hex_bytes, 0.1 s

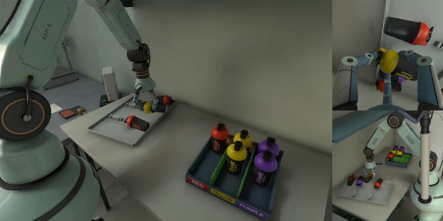R -104 419 755, 8 100 -2, -69 7 72, 55, tips 0 -34 146, 31 18 147, -31 18 146. Base. Camera 516, -3 51 86, 100 5 0

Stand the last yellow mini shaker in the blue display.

82A76F7DA7FD90C9F7B77800800800800800800800800800800800800
